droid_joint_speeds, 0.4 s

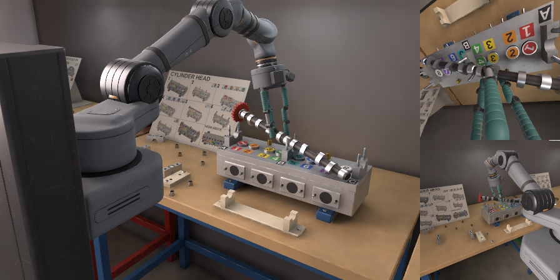R joints -22 26 56 55 -43 87 134, 670 -55 993, -8 -28 -96, -40 89 -22, 40. Torso joints 821. Base. Camera -318 -538 1359, 75 56 -34, 60 -80 0

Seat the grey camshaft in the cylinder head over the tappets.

[0.00, -0.07, 0.07, -0.07, -0.14, 0.07, 0.08, 0.85, 0.000, 0.000, 0.000, 0.000]
